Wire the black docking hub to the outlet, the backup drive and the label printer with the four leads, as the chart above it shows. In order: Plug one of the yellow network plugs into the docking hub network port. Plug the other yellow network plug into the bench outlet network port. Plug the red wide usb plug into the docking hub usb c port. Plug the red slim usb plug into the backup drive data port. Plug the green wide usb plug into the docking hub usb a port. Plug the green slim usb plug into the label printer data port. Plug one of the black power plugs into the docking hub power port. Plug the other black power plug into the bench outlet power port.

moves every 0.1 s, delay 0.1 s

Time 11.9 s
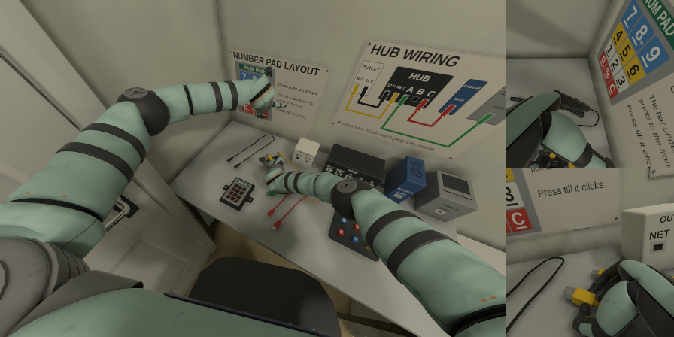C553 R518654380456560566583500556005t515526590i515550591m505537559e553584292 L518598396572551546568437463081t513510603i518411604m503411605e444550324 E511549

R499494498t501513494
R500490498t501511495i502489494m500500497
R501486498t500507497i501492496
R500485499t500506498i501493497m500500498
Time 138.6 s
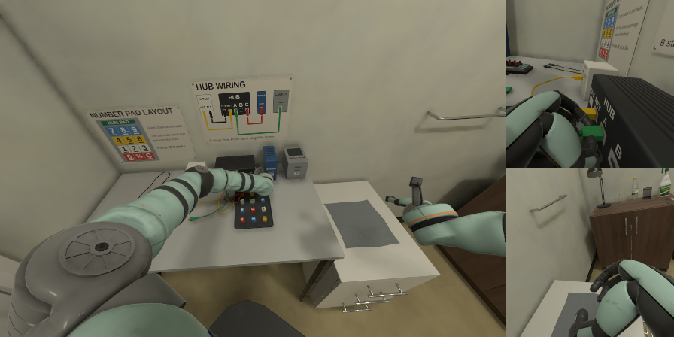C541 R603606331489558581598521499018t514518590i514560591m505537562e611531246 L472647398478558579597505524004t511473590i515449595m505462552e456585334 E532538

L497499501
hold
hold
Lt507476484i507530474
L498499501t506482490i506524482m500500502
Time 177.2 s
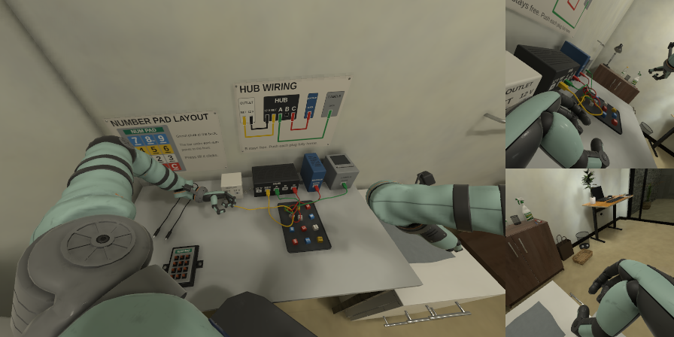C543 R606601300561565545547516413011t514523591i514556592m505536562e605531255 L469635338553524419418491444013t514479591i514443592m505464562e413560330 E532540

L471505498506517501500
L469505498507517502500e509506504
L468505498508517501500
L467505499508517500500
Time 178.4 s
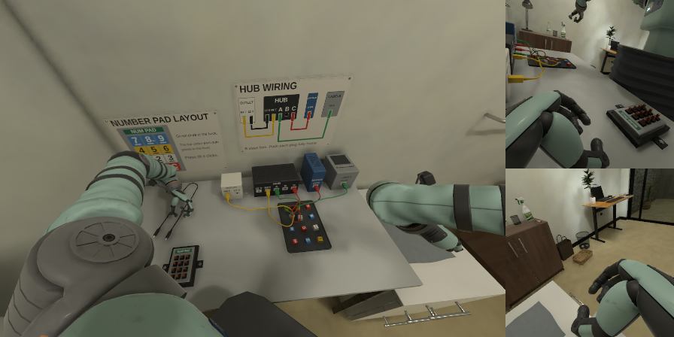C543 R606601300561565545547516413011t514523591i514556592m505536562e605531255 L420645338490556418401499511013t514479591i514443592m505464562e417572329 E532540

L486503498504506498500
L493501498
L499498498501502500500
L501498498
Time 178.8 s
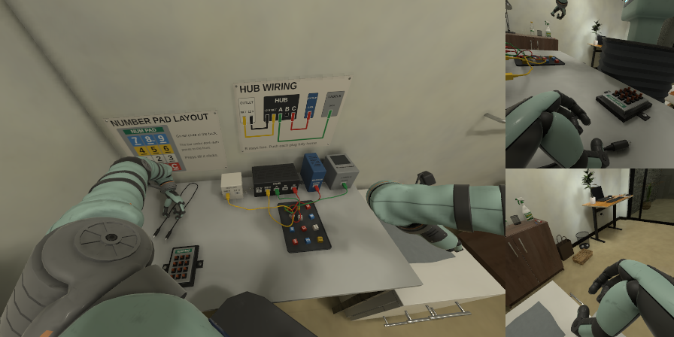C543 R606601300561565545547516413011t514523591i514556592m505536562e605531255 L414647338485560421402500519013t514479591i514443592m505464562e417574328 E532540

L501498498500500500500
hold
hold
hold
hold
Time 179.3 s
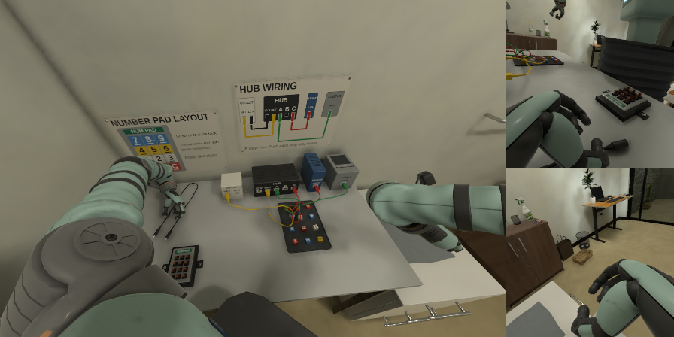C543 R606601300561565545547516413011t514523591i514556592m505536562e605531255 L414647338485560422402500519013t514479591i514443592m505464562e417575328 E532540

hold
L502497498
hold
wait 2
L499502491500501500500
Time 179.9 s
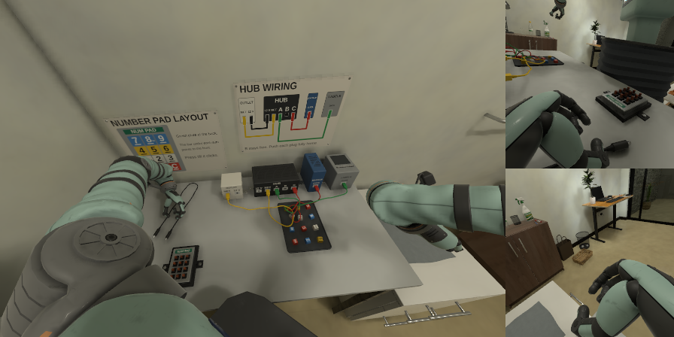C543 R606601300561565545547516413011t514523591i514556592m505536562e605531255 L415647338485560422402500519013t514479591i514443592m505464562e417574328 E532540

L497507484
L496510479500502500500
L495512477
L496512479501501500500
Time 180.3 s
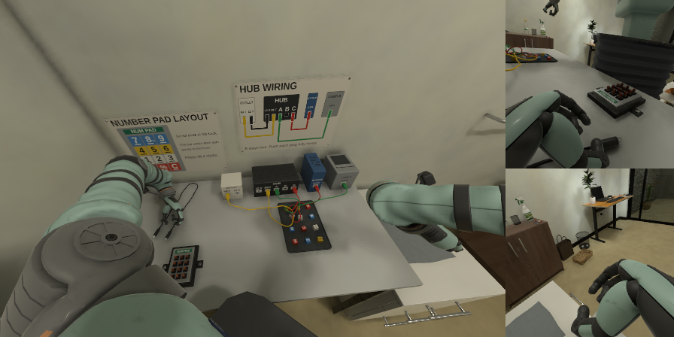C543 R606601300561565545547516413011t514523591i514556592m505536562e605531255 L413652330483560422402500522013t514479591i514443592m505464562e415573327 E532540

L497512483501501500500
L499511490
L500509495
L500504497
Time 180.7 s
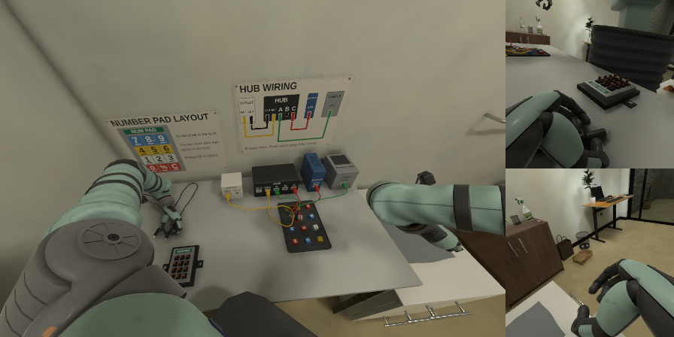C543 R606601300561565545547516413011t514523591i514556592m505536562e605531255 L412658325482560422403500522013t514479591i514443592m505464562e414576326 E532540

hold
Li500499500
Lm500499500
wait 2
L500499498t499500499
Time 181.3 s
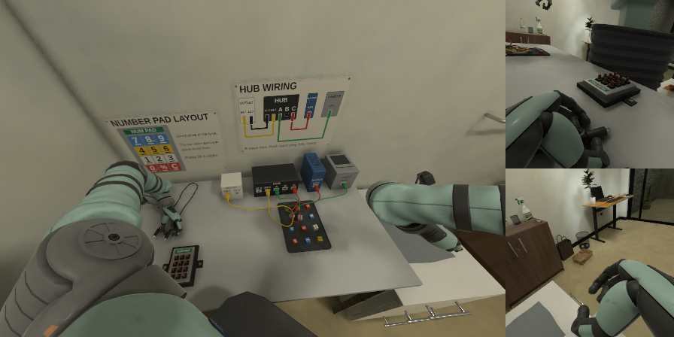C543 R605601300561565545547516413011t514523591i514556592m505536562e605531255 L412658326483561422403500522013t514479590i514442591m505463562e414576326 E532540

Lm501500501
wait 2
L501499499t500496501i500505501
Li500505500
Li501505500
Lt501498500i501506500
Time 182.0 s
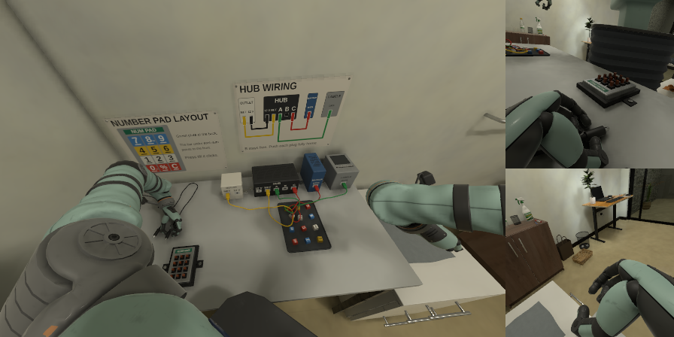C543 R606601300561565545547516413011t514523591i514556592m505536562e605531255 L412658326482561422403501522008t514476591i515446592m505463563e414576327 E532540

Lt501498500
Lt500498500i500505500
Lt500502500i501506500
Lt500497498i501505497m500500499
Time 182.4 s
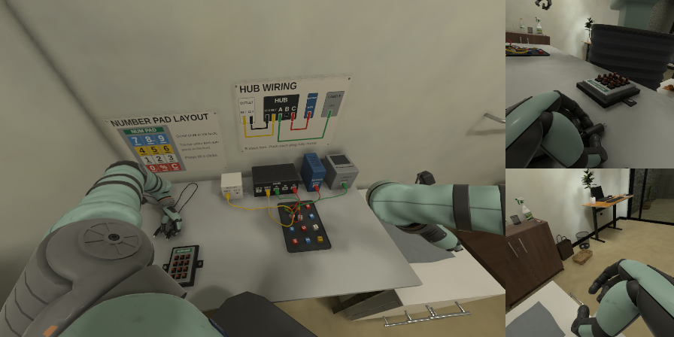C543 R606601300561565545547516413011t514523591i514556592m505536562e605531255 L412658326482561422403501523004t515474591i515451592m505463563e414576327 E532540

Lt501491495i502508494m500500497
Lt501485493i502510492
L500497499m500500497
L500494498t502485493i502511493
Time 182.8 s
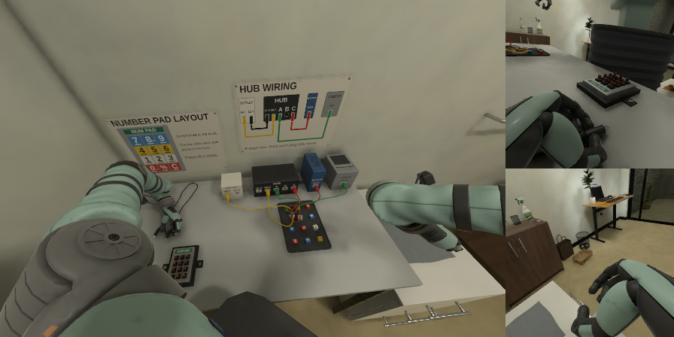C543 R606601300561565545547516413011t514523591i514556592m505536562e605531255 L412658326482561422403501522003t515474590i516454591m505463561e414576326 E532540

L500490498t502488495i502510495m500500497
L501486499t501491496i501508496
L501485498i502509495m500500497
L501485498
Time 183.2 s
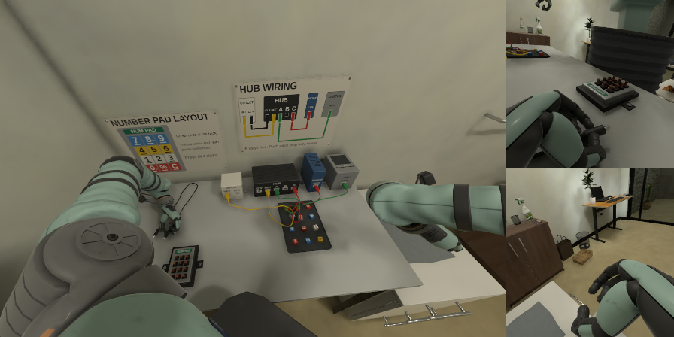C543 R606601300561565545547516413011t514523591i514556592m505536562e605531255 L412654325482561422403500522002t515472590i515453592m505462558e412570327 E532540

L500488498m500500498
Lt501495498i500506496m500500498
Lm500500498
Lm500500498
